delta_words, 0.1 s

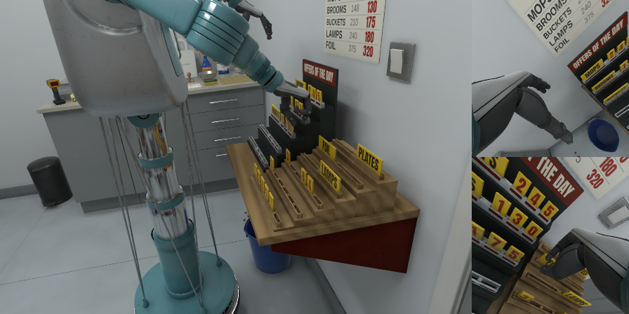R 163 304 873, 11 99 2, 99 -11 6, 4, tips 15 33 125, 15 61 126, 6 43 73. L 67 82 1263, 0 100 0, -99 0 -16, 96, tips 15 12 123, 21 -106 124, 4 -106 125. Base. Camera 479, -4 42 91, 100 9 0

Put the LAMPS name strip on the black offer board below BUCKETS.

R right 12 down 4 near 52 tipaway 0 open 1t500500500i500500500m500500500 L right 0 B500500500
